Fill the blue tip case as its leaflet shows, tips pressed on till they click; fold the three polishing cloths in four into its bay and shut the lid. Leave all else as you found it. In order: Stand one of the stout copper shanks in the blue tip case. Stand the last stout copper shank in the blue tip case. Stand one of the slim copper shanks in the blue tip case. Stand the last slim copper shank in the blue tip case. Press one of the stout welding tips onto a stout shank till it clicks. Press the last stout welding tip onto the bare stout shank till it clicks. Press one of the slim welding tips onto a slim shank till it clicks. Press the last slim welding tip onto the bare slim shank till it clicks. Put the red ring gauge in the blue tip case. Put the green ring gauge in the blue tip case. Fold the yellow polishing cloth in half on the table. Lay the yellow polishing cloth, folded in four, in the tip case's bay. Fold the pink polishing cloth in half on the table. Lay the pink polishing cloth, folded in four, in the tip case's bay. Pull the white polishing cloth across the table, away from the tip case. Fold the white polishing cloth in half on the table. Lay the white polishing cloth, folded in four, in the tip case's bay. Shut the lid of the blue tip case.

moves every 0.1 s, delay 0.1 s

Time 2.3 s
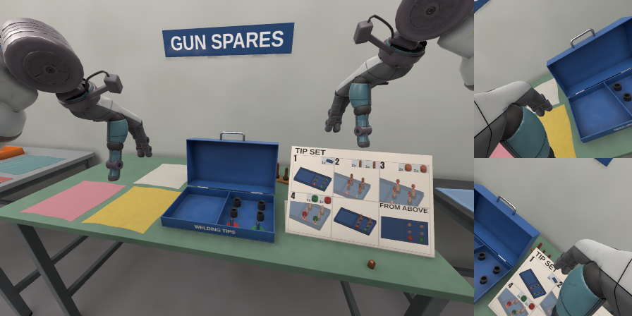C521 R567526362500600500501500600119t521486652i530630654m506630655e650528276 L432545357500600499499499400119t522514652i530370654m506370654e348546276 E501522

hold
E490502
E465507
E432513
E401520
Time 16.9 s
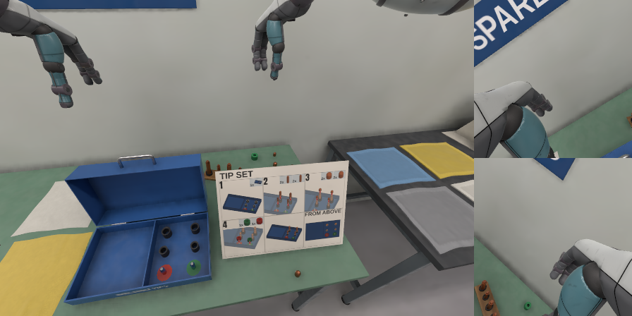C541 R519539391500600500463500593063t522516653i530599655m506599655e629498310 L406541359500600499518499402119t522514652i530370654m506370654e350559269 E490542

R475523503500493501500t500509500i500494500m500495500
R475523503501492501500t500509500i500494500m500495500e488505512
R476523503501492500500t500501499i500496499
R476522503500493500500t501510498i500489498m500493499
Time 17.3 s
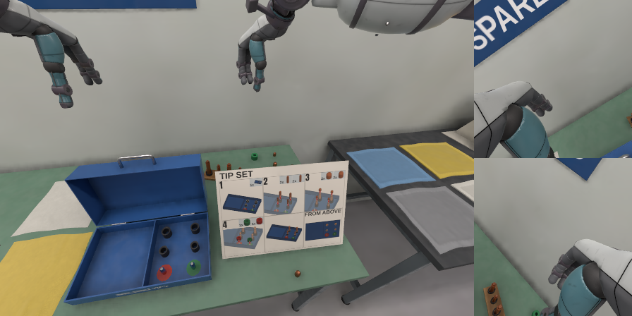C541 R509549393500600500453500588042t521526654i530589655m506590655e624501316 L406541359500600499518499402119t522514652i530370654m506370654e350559269 E490542

R476523503500493501500t500501500i500499500m500498500
R475522503500492501500t500505500i500498500m500499500
R476522503500492500500t499498501i500504501m500502501
R476523503500493500500m500501500
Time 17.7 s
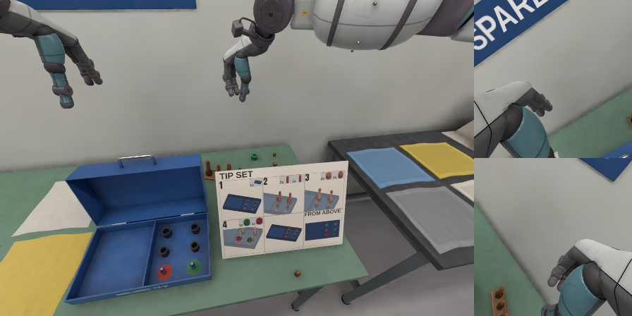C541 R498558394500600500443500582033t522531653i530584654m506585654e617504322 L405541359500600499518499402119t522514652i530370654m506370654e350559269 E490542

R476523503500493501500e484507512
R476523503501493501500
R477523503501493500500
R478525502500493500500
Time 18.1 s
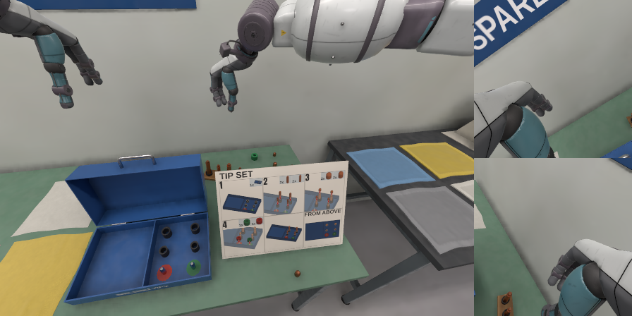C541 R488568395500600500435500576035t521530653i530586655m506586654e610507327 L406541359500600499518499402119t522514652i530370654m506370654e350559269 E490542

R480526502500493501500
R482528501500493501500
R485529501500494500500
R485529501501494500500
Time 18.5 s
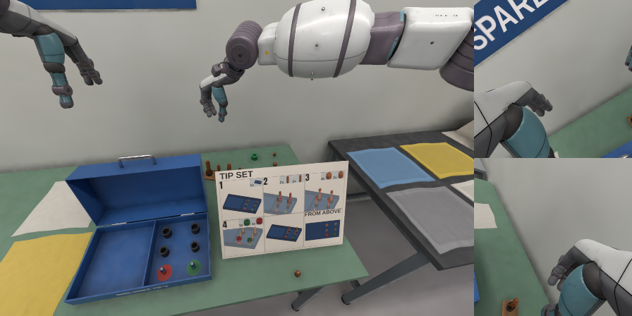C541 R479579396500600500427500569035t521530653i530586655m506586654e604514332 L405541359500600499518499402119t522514652i530370654m506370654e350559269 E490542

R485530501501494500500e488513508
R485530500500494501500e487513508
R486528500500495501500
R488526501500495500500
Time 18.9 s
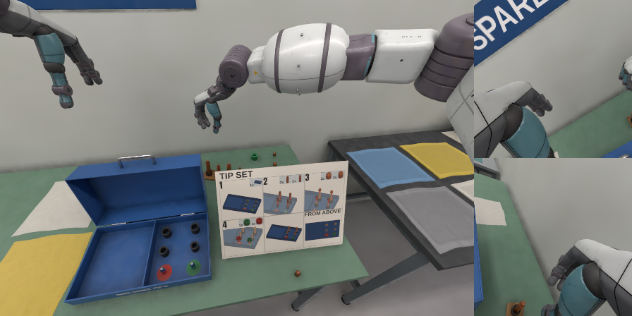C541 R473591396500600500422500562035t521530653i530586655m506586654e598520336 L406541359500600499518499402119t522514652i530370654m506370654e350559269 E490542

R491520501500496500500
R494513500500497500500
R497506500
hold
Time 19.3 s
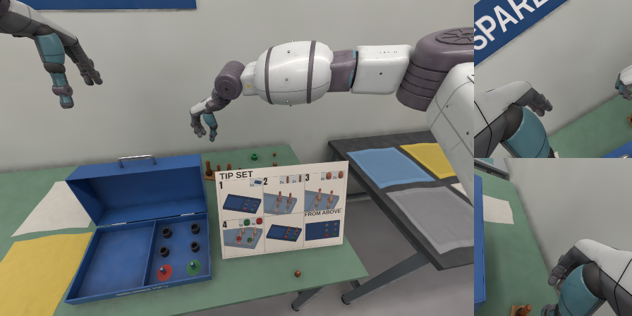C541 R469600396500600500418501557035t521530653i530586655m506586654e594525338 L405541359500600499518499402119t522514652i530370654m506370654e350559269 E490542

hold
hold
R500501500
hold
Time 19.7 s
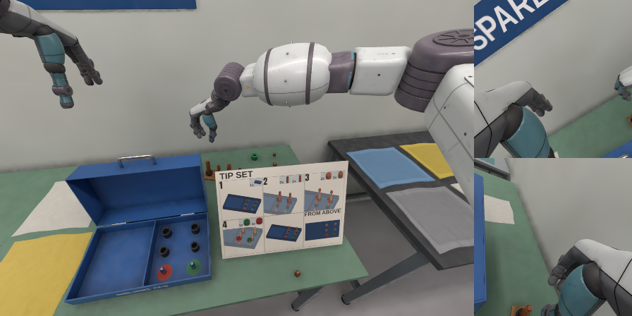C541 R468601397500600500418500557035t521530653i530586655m506586654e594525338 L405541359500600499518499402119t522514652i530370654m506370654e350560269 E490542

hold
R500500500
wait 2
R500504501
R499508501
R498516501
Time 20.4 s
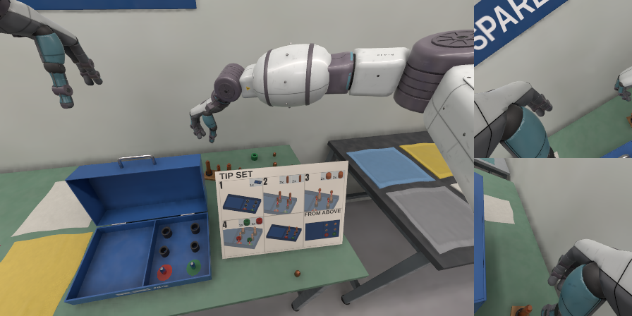C541 R468602397500600500418500557035t521530653i530586655m506586654e593526339 L405541359500600499518499402119t522514652i530370654m506370654e350560269 E490542

R497522501
R497528502500499500500
R496530503e494513503
R496533503e493514503
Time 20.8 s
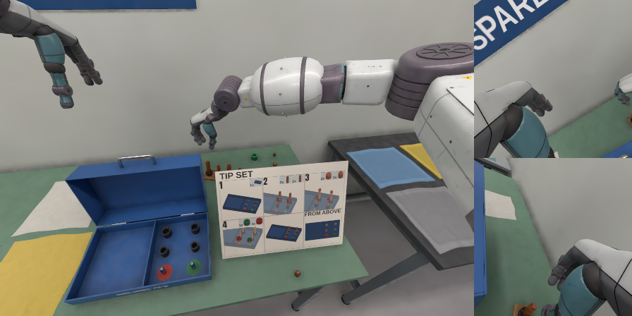C541 R467612397500600500417501556035t521530653i530586655m506586654e592530340 L405541359500600499518499402119t522514652i530370654m506370654e350560269 E490542

R496532502e493515503
R497530502501499501500e494516503
R497525502
R498517501
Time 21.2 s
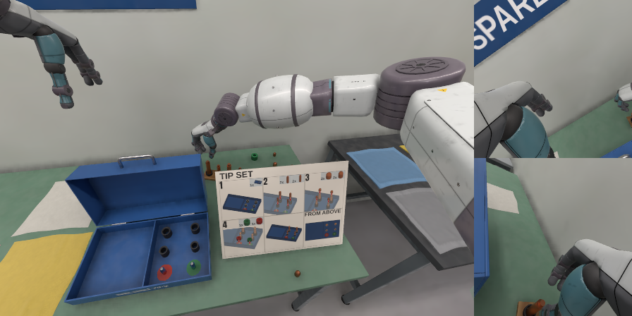C541 R466625398500600500417500556035t521530653i530586655m506586654e589536341 L405541359500600499518499402119t522514652i530370654m506370654e350559269 E490542

R498510500500500500500
R499504500
R500502500
hold
